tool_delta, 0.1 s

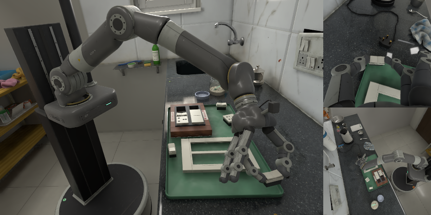R 240 382 338, 10 64 -76, -98 -5 -17, 39, tips 0 -33 175, 30 113 166, 0 30 178, -30 112 167. Base. Camera 444, -4 46 88, 100 9 0

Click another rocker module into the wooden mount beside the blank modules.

R520502483500500500485t500517494i500492505m500474491r500492505 B500500500
